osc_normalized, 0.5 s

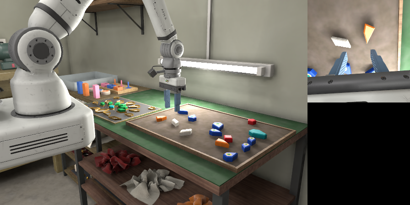R 532 32 68, 0 1 -100, -1 100 1, 51. Base. Camera -53 -733 355, 53 81 -27, 83 -55 -3

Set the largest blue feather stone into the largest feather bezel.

[0.301, -0.683, -0.003, 0.004, 0.002, 0.336, 0.07, 0.000, 0.000, 0.000]
